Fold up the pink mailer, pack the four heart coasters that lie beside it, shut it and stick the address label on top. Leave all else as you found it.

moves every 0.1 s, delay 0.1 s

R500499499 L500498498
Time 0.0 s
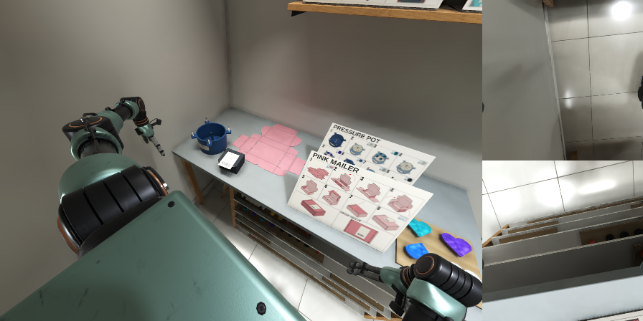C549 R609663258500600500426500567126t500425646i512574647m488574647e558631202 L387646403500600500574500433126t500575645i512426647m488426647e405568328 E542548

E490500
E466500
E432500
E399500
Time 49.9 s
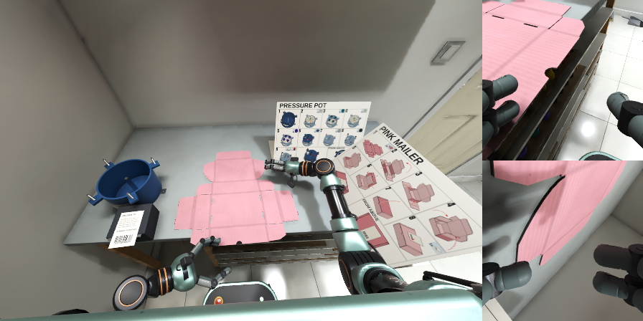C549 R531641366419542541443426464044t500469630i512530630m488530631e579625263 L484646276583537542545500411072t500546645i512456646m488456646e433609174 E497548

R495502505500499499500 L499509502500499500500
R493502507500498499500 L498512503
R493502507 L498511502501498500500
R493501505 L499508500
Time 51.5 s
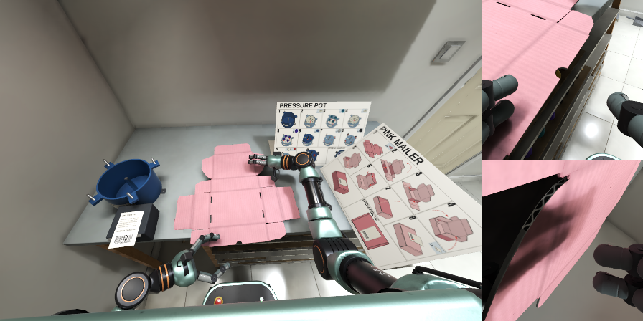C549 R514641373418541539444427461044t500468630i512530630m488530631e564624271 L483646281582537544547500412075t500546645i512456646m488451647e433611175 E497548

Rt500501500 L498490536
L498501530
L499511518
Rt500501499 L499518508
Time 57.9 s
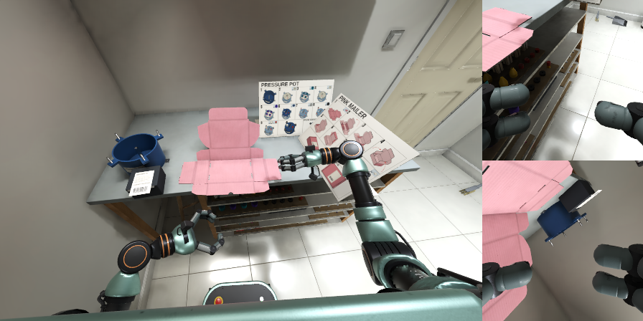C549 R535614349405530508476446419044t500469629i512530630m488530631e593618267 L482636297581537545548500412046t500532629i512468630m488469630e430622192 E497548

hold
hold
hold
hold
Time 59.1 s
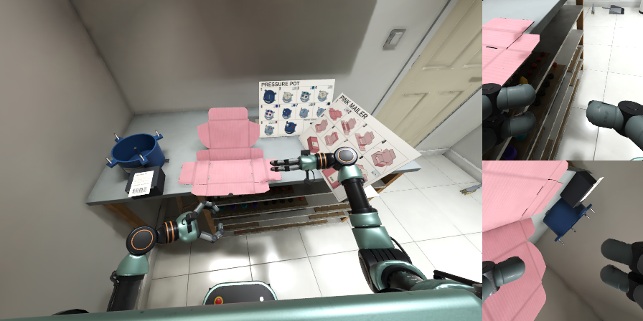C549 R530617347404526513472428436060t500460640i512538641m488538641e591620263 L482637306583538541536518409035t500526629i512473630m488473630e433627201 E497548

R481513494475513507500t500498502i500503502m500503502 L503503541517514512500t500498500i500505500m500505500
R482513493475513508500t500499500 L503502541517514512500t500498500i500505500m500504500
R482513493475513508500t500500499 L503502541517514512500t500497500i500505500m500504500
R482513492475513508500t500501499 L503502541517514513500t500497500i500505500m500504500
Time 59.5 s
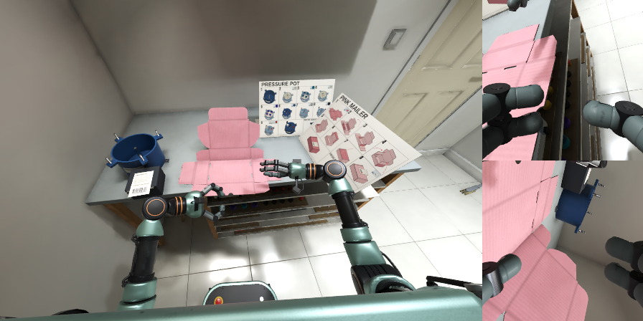C549 R523623345405522522472408472067t500458643i512541643m488542643e585625255 L484639324584543534512545411027t500523629i512479630m488479630e438632224 E497548

R482513492475513508500t500499500 L504501542518515513500t500497500i500505500m500504500
R483512491475513509500 L504501541517514513500t500497500i500505500m500504500
R482512490474513509500 L504501542517515513500t500496500i500505501m500504501
R483512490475513509500 L503500541516515513500t500496500i500505501m500504501
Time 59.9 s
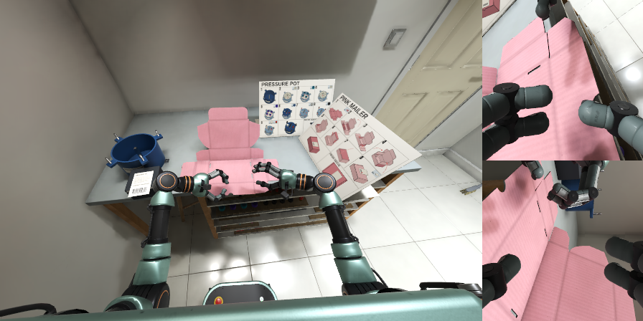C549 R515630341408521533484403517067t500457642i512541643m488542643e575630244 L486640343581552527481567428017t500519630i512486631m488484630e442629250 E497548

R483512491475513510500 L503499541517515513500t500496500i500505500m500505500
R484512491475513510500 L503499539516514513500t500496500i500506500m500505500
R485513492475514510500 L504498539516515513500t500496500i500506500m500505500
R487513493476514509500 L504498538516515514500t500496500i500505500m500505500
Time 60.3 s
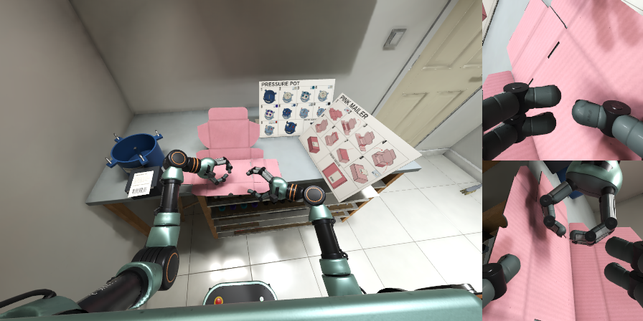C549 R509634339412522542501412548067t500457642i512541643m488542643e567632236 L487641358577560523458574448008t500515630i512492631m488489631e445624265 E497548

R488514494476513509500 L503498538516514514500t500495500m500505500
R490513497478512508500 L503497532514512512500t500495500m500505500
R492511499483510506500 L502498524511510509500t500495500
R496506499490506504500 L501498513507506505500t500495500
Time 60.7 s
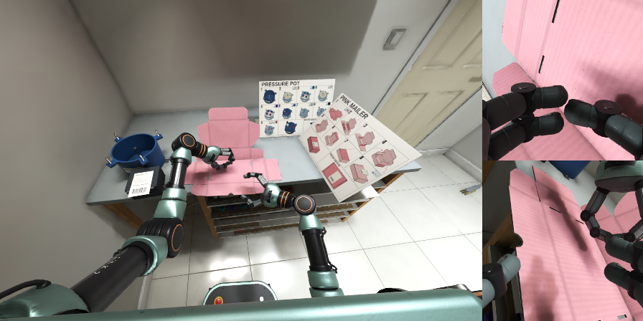C549 R504640337418527550522434571067t500457642i512541643m488542643e557632229 L488640373570568521437573474000t500509630i512495631m488494631e447613280 E497548

L500498504t500496497i500504498m500504498
Lt500490492i500509494m500509494
R500499499 Lt500487489i500512492m500512492
Lt500490492i500509494m500509494
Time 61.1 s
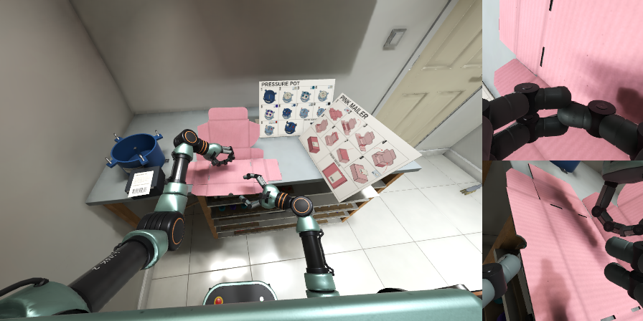C549 R504642337419527551526438574067t500457642i512541643m488542643e554632228 L488640375569569522434572479000t500504627i512499629m488499629e447610283 E497548

Lt500495497i500504498m500504498
Lt500499500i500501500m500501500
R499499500 Lt500502501i500498501m500498501
Lt500503501i500497501m500498501
Li500498500
Lt500501500
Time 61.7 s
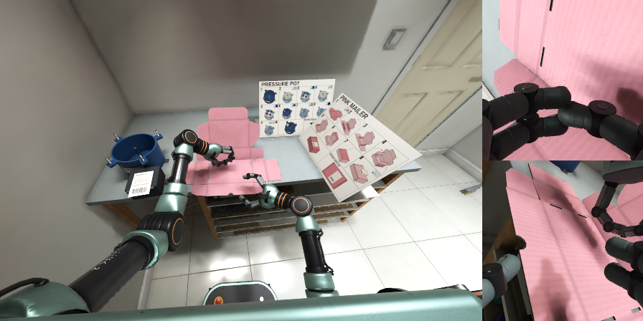C549 R504642338419528551526438574067t500457642i512541643m488542643e554632228 L488640375569569522434572479000t500506628i512497630m488497630e448611283 E497548

Li500501500
R500502499 L500504499i500501500
R501507499 L500514500
R501512500 L500521500500499500500t500499500
R501515500 L500520500m500501500
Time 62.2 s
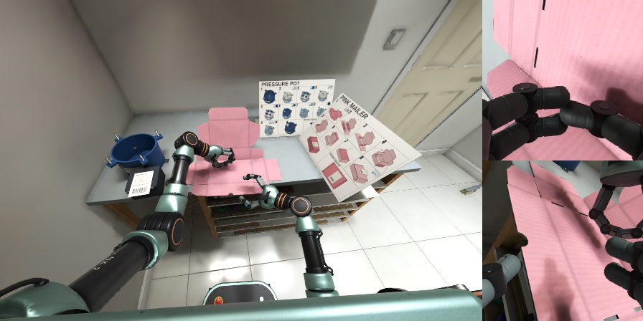C549 R504644338419527551526438574067t500457642i512541643m488542643e554632228 L488644375569569522434572479000t500507628i512497630m488497630e447611283 E497548

R500515500 L500518499i500501500
R501515499 L500518498
R500510505 L500515498
R500505516 L500515498
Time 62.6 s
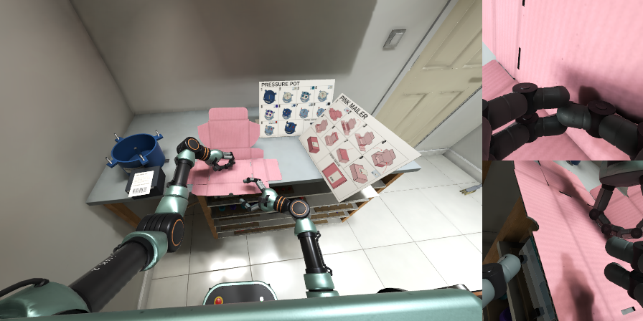C549 R504650338419527551526438574067t500457642i512541643m488542643e555632229 L488650377568569523434572479000t500504628i512496630m488497630e447611284 E497548

R499499522 Lt500502501
R499493517 Lt500503501
R499486510 Lm500501500
R499480506 Li500501500
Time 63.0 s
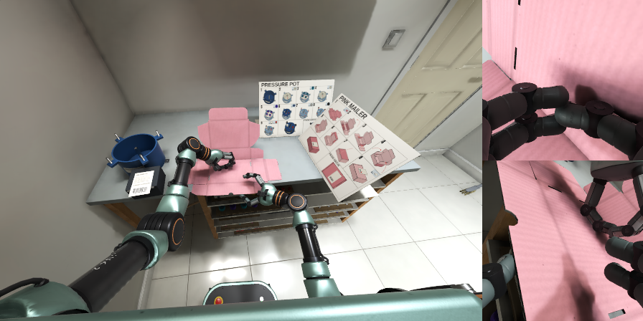C549 R504649345419527551526438574068t500456642i512541643m488542643e555632236 L488650377567571523432571479000t500503627i512496630m488496630e447611285 E497548

R499478507t500502500
R499477511
R499477515t500505500
R499480518t500506500
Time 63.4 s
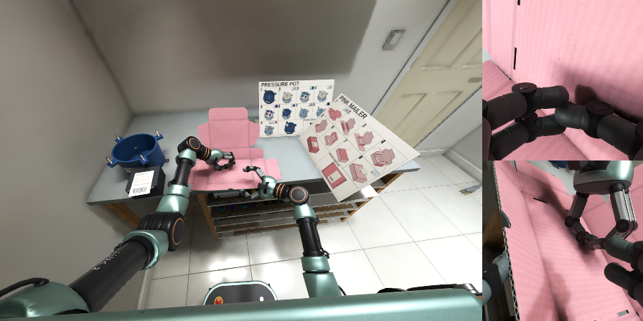C549 R503640348419528551525438574072t500453642i512541643m488542643e555632239 L488650377567571523432570479000t500503627i512496630m488496630e447611285 E497548

R498484521t500507500
R498488524t500508500
R498493525t500509500
R499498526
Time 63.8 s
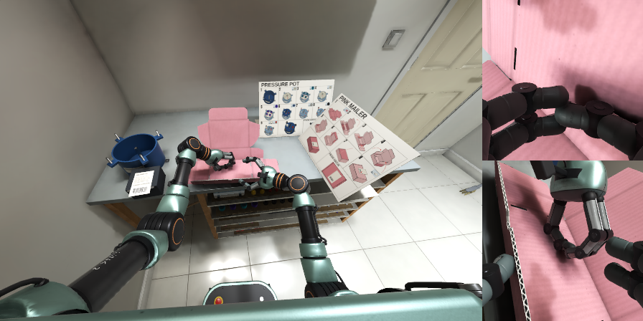C549 R503634357418528551525438574070t500455643i512541643m488542643e554631250 L488650377567571523432570479000t500503627i512496630m488496630e447611285 E497548

R499502524t500508499 Lm500500499
R499505521t500508499
R499507518
R500507514 Lm500501500
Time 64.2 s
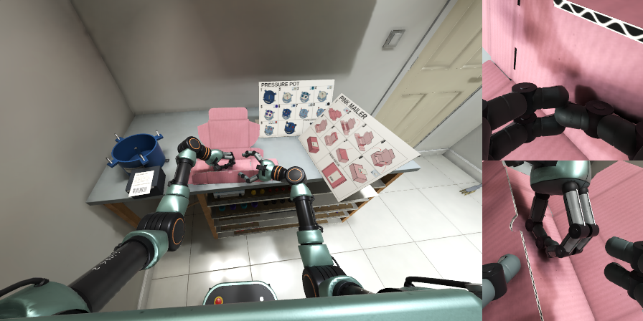C549 R503635364418527551526438575067t500457642i512541643m488542643e555630256 L488650377567571523432570479000t500503627i512496630m488495630e448611285 E497548

R500507510
R500505507
R500502501t500504500
R500497493t500503500
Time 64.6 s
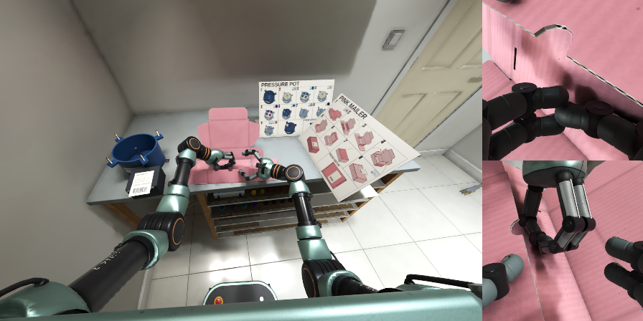C549 R502636367418527551526438574064t500460642i512541643m488542643e555629259 L488650377567571523432570479000t500503627i512496630m488495630e448611285 E497548

R501495484t500501500
R501495478
R504493475t500499500
R509487475t500498500
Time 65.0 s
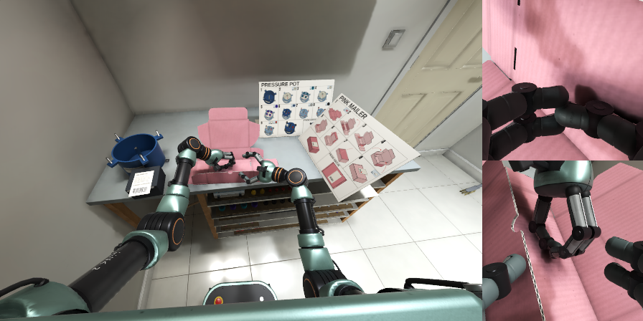C549 R503634360419527551526438574063t500462642i512541643m488542643e554630254 L488650377567571523432570479000t500503627i512496630m488495630e448611285 E497548

R517485484495500497500t500498500
R526489499487500493500t500498500
R532496514481501490500t500497500
R533502523478501489500
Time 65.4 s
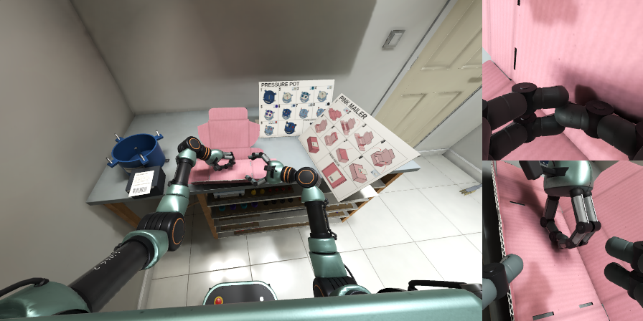C549 R511629356421538548522445581065t500459642i512541643m488542643e561631251 L488650377567571523432570479000t500503627i512496630m488495630e448611285 E497548

R531505526477501489500 Lt500504501
R530506528476501488500
R529506527477501488500
R529506527478501488500 Lm500502500
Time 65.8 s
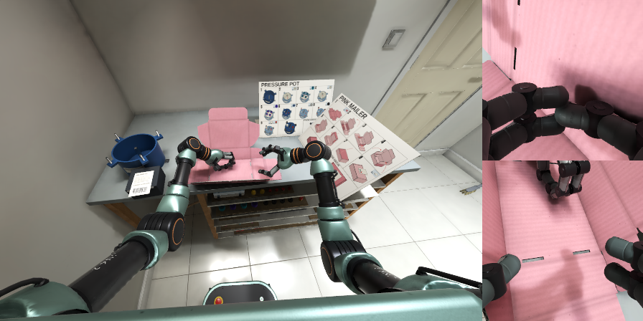C549 R526632367431566529517475595067t500457642i512541643m488542643e570621276 L488650377567571523432570478000t500503627i512496630m488495630e447611284 E497548

R528505526479501489500
R526505523481501490500
R519503517486501492500
hold
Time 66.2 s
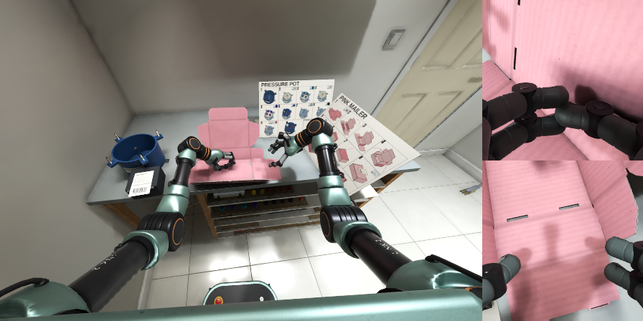C549 R536634374440579512516497599067t500457642i512541643m488542643e570611290 L488650377566571523432570478000t500503627i512496630m488496630e447611284 E497548

R501501502
hold
R499501501500500500500
hold
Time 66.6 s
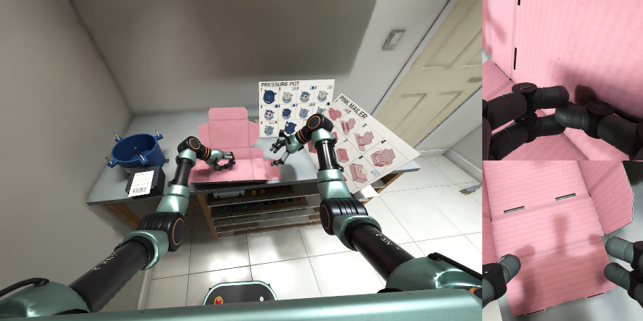C549 R538634375442581510516500599067t500457642i512541643m488542643e570608293 L488650377567571523432570479000t500503627i512496630m488496630e447611284 E497548

hold
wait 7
R496508513500502501500
R493516526500505501500
R490521534500506502500
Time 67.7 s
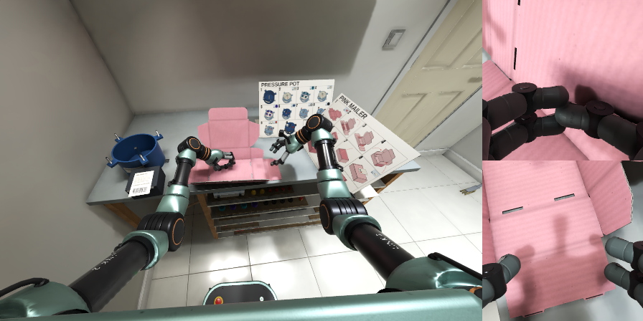C549 R537635377442581511517499599067t500457642i512541643m488542643e569607294 L488650377567571523432570479000t500503627i512496630m488496630e447611284 E497548

R489522537500506502500
R481519528500505501500
R470514516
R470509499501500499500
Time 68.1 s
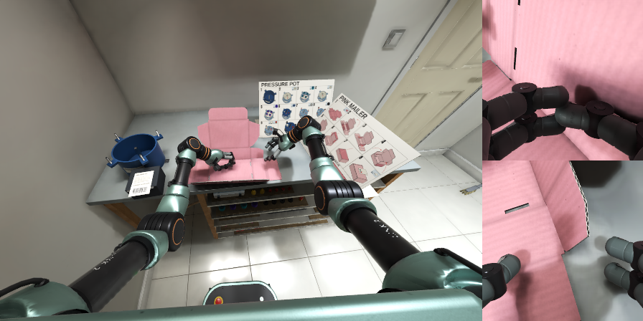C549 R532644390440579514525501597067t500457642i512541643m488542643e564597303 L488650377566571523432570478000t500504627i512496630m488496630e447611284 E497548

R479504485500497498500
R490502473499494497500
R498500469499492496500
R496500468499490495500
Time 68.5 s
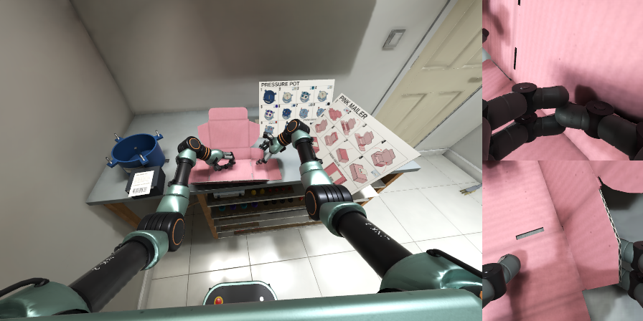C549 R523646384442581511520500598068t500457642i512543643m488542643e559604297 L488650377567571523432570478000t500503627i512496630m488496630e448611284 E497548

R487500471499487494500
R480500477499489495500
R477500487i500497500
R476501494499500500500i500496500
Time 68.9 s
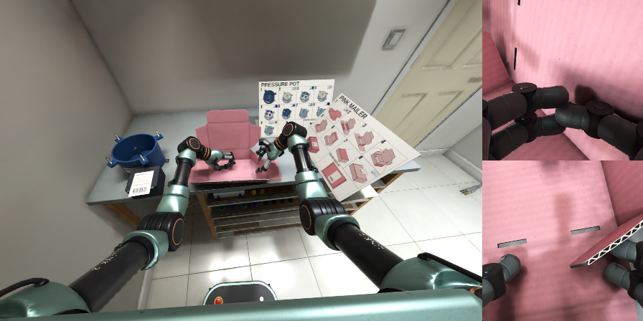C549 R519646374447585504506500600068t500457642i512544643m488542643e555608293 L488650377567571523432570479000t500504627i512496630m488496630e447611284 E497548

R476501499499503500500
R477501504500504500500i500497500
R478500508500504500500
R482500511500504500500
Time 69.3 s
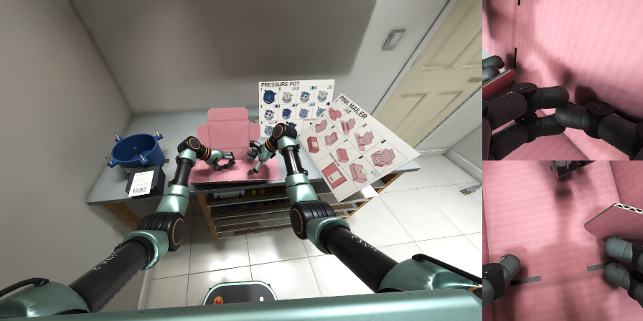C549 R510646372447585505509500600067t500457642i512540643m488542643e548609292 L488650377567571523432570479000t500503627i512496630m488496630e448611284 E497548

R487500511500503500500i500501500
R499500502
R514500490500497500500
R532502487500494500500i500502500
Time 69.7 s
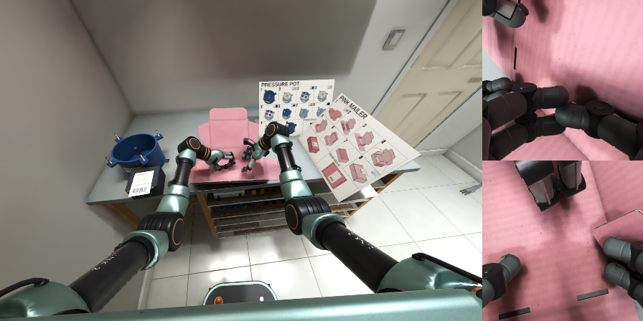C549 R505646375447585507513500599066t500457642i512539643m488542643e546607294 L488650377567571523432570478000t500503627i512496630m488496630e448611284 E497548

R544500493500492500500i500502501
R550497499500491502500
R551493500499490504500i500501500
R545491492499491505500
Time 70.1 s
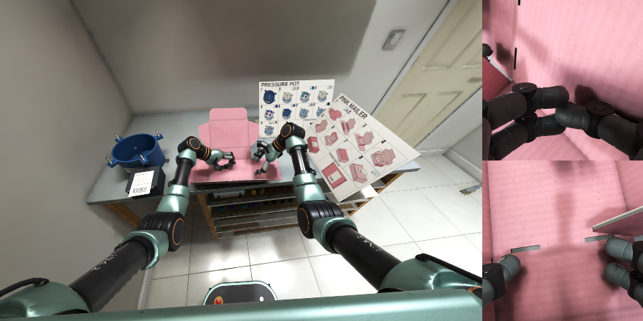C549 R523645371446584501501500600067t500457642i512542644m488542643e560608294 L488650377567571523432570478000t500504627i512496630m488496630e448611284 E497548

R540490482500491505500
R524496469500493505500
R508502460499495504500
R487508467
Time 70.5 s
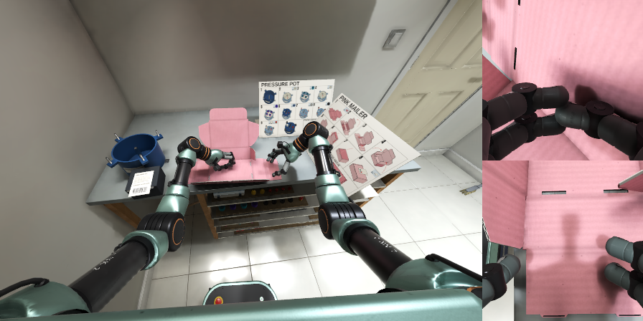C549 R537642362440580494490499599067t500457642i512542644m488542643e571614286 L488650377567571523432570478000t500504627i512496630m488496630e447611284 E497548

R472510483499499501500
R469509503500500500500
R477507517500501498500
R485503527500501496500
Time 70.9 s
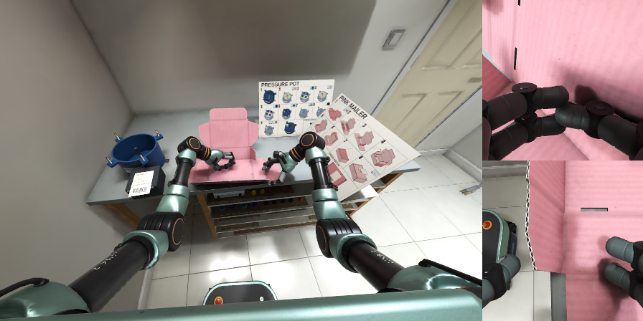C549 R528646357439579493489500599067t500457642i512542644m488542643e564616285 L488650377567571523432571479000t500504627i512496630m488496630e448611285 E497548

R489501531500502495500
R485500529500503495500
R477500522501504494500
R470500513501501495500t500502500
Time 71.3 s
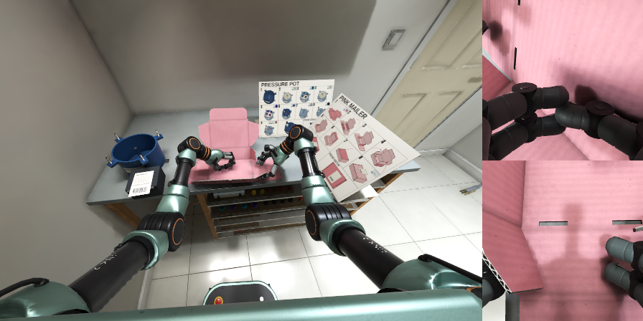C549 R523646367444582494491501600069t500456642i512542644m488542643e559610292 L488650377567571523432570478000t500504627i512496630m488496630e447611284 E497548

R467499507501497498500
R468500499500494500500
R471500492500493500500t500502501
R478501487500494500500
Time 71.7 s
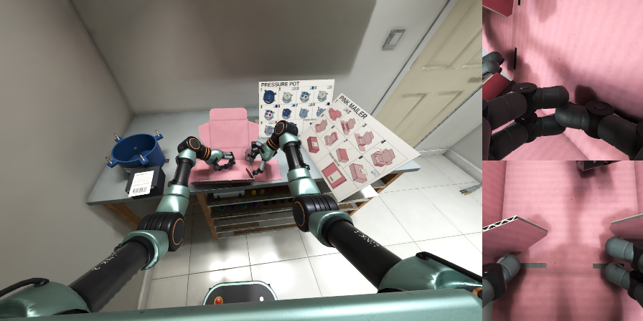C549 R510646369447585493487500599067t500458642i512542643m488542643e548605295 L488650377567571523432570478000t500504627i512496630m488496630e447611284 E497548

R485500486500496500500
R495493495t500499500
R505483509500502500500
R518472515500505502500t500498500
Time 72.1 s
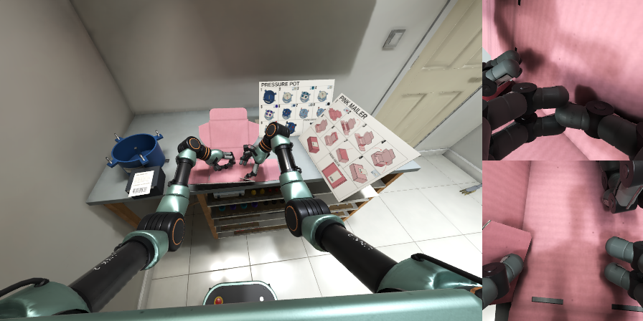C549 R505645365448585490482500598065t500459643i512542643m488542643e545607293 L488650377567571523432570479000t500504627i512496630m488496630e448611284 E497548

R527464510499508504500t500498500
R537473505499509509500
R546491503499509514500
R549506502499508517500
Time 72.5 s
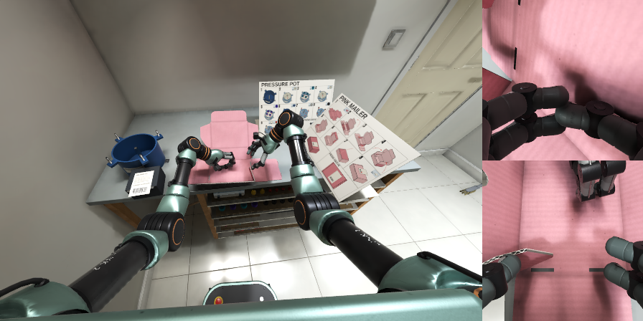C549 R515632369442581495492500600067t500457643i512542643m488541643e554606296 L488650377567571523432571478000t500504627i512496630m488496630e448611284 E497548

R544510502499507516500
R528508502499505511500
R511504501
hold
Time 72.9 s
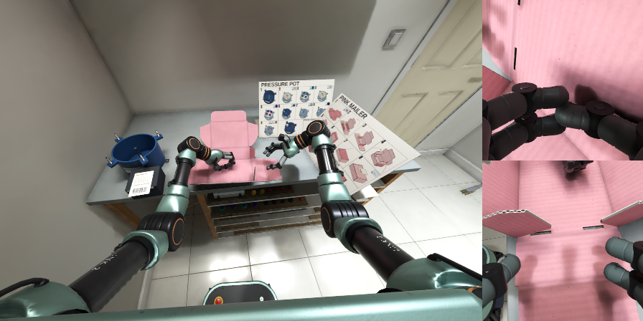C549 R531635370426568501502500600067t500457643i512542643m488541643e571609292 L488650377566571523432570479000t500504627i512496630m488496630e447611284 E497548

R499501500500500500500
hold
hold
R499500501
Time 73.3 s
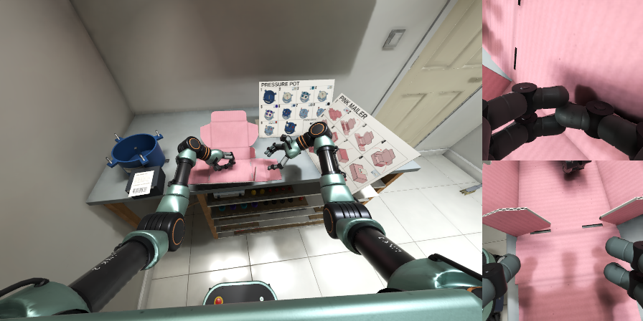C549 R532635370426567501502500600067t500457643i512542643m488541643e572609291 L488650377567571523432570479000t500504627i512496630m488496630e447611284 E497548

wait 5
Rt500496501i500504501m500504501
Rt500479501i500521502m500521502
Rt500458494i500541496m500537497
Rt500453486i500551486m500547488
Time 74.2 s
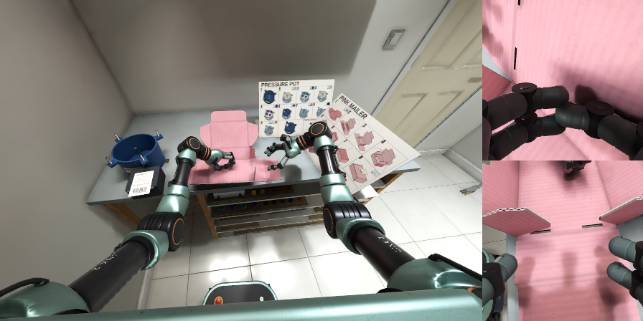C549 R532635370426567501502500600094t500444644i512555646m488554646e572609291 L488650377567571523432570479000t500504627i512496630m488496630e447611284 E497548

Rt500464483m500540484
Rt500480487i500521487m500525486
Rt500489492
Rm500504497
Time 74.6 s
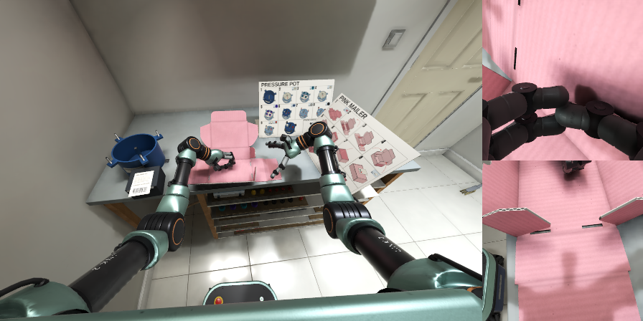C549 R532635370426567501502500600126t500405632i512598632m488598631e572609291 L488650377567571523432570479000t500504627i512496630m488496630e447611284 E497548

hold
hold
R490505507496505504500
R481509514492510508500
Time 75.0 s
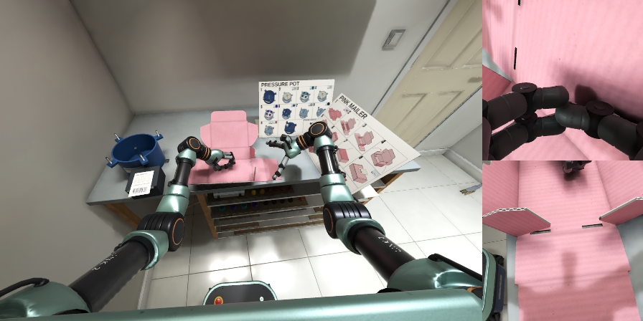C549 R532635370426567501502500600126t500398626i512600630m488602628e572609291 L488650377567571523432570479000t500504627i512496630m488496630e447611284 E497548

R473512519489514511500
R470511521488516512500
R468513521488516512500
R469512520489515511500
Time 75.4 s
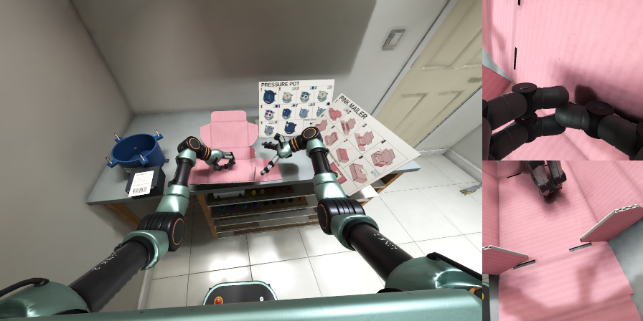C549 R520639378417555508521518596126t500398626i512600630m488603628e566607295 L488650377567571523432570478000t500504627i512496630m488496630e447611284 E497548

R469509514492511508500
R469506507496506504500
R468504502499503502500
R470503499
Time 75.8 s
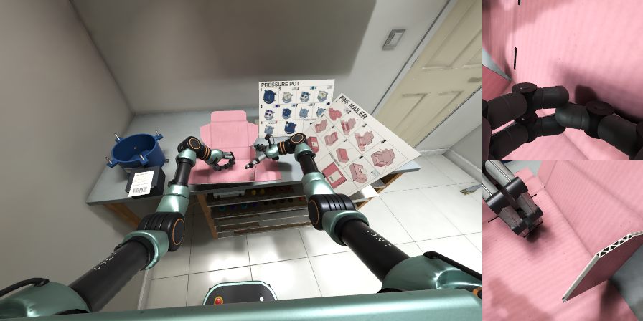C549 R509642382413547513530530591126t500398626i512600630m488603628e561606296 L488650377567571523432570478000t500504627i512496630m488496630e447611284 E497548

R482502490500497500500
R493500482500493500500i500502498
R502498477500490500500i500502498
R506499476501488500500i500502498
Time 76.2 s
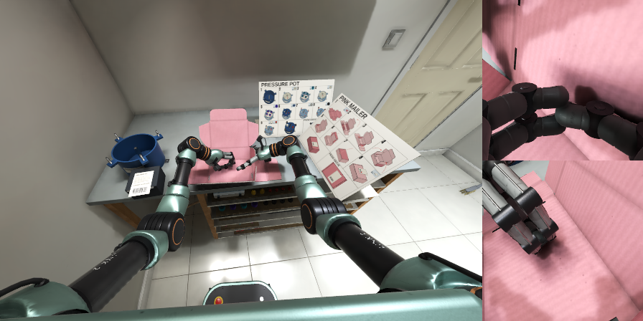C549 R502643379412547511528530591126t500398626i512601629m488603628e557608294 L488650377567571523432570478000t500504627i512496630m488496630e447611284 E497548

R510500478503484500500i500503498
R513503482506481500500
R514507486511480501500
R514511490515482501500
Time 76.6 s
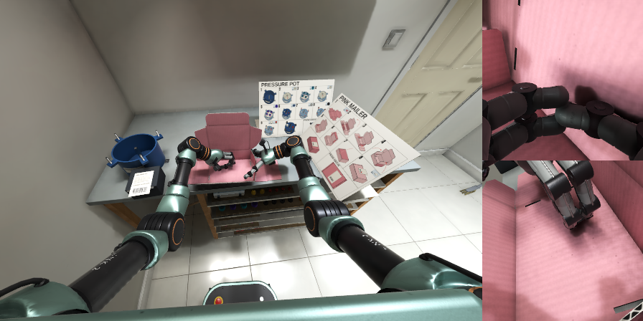C549 R506642370412547496509525596126t500398626i512604627m488603628e559608294 L488650377567571523432570479000t500504627i512496630m488496630e447611284 E497548

R512514494517486501500
R507515497517492501500i500497502
R500511499511500501500i500496503
R494505500504506499500t500505503m500495503
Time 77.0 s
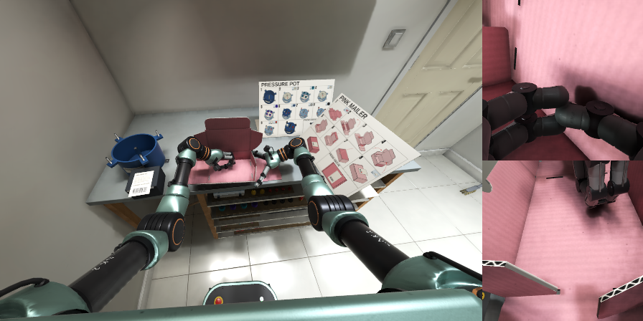C549 R511647367412547490489502599126t500398626i512605626m488603628e562607295 L488650377567571523432570478000t500504627i512496630m488496630e447611284 E497548

R494500502500506498500t500512510i500499501m500486509
R497498505499503497500t500512510
R499497508499500496500t500511509m500498501
R499497509499500496500t500501500i500497502m500499500
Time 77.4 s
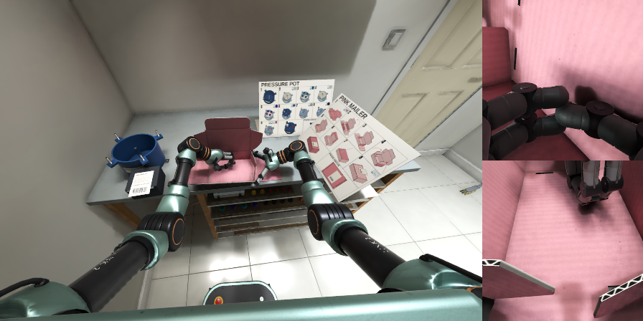C549 R510648368413549497496499600126t500407633i512603628m488594634e561610291 L488650377567571523432570479000t500504627i512496630m488496630e447611284 E497548

R499497510500500496500t500501500i500496504m500498501
R499497509500500496500t500502501i500493505m500496502
R500498507t500504503i500495504
Ri500497502
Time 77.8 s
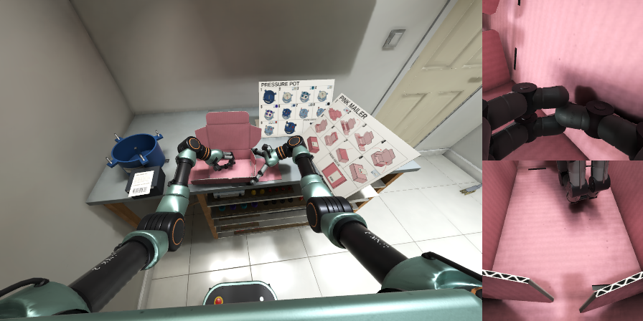C549 R510647372416554496495499600126t500409635i512599632m488591635e560606296 L488650377567571523432570479000t500504627i512496630m488496630e447611284 E497548

R500500502
Rt500504502m500498501
Rt500505503i500498501m500497502
Rm500497502
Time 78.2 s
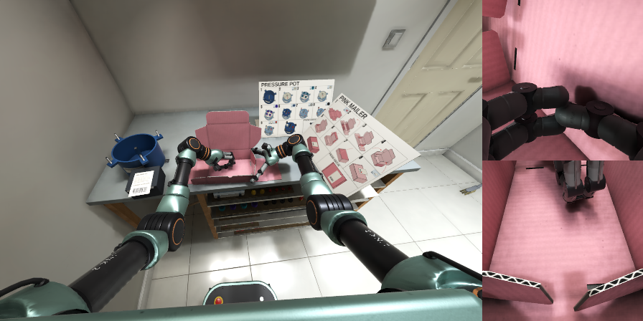C549 R510647372416554496495500600126t500411636i512598632m488590636e560606296 L488650377567571523432570479000t500504627i512496630m488496630e447611284 E497548

Rt500505503m500497502
Rt500506503i500497502m500497502
Rt500507504i500496502m500496502
Ri500496503m500496502
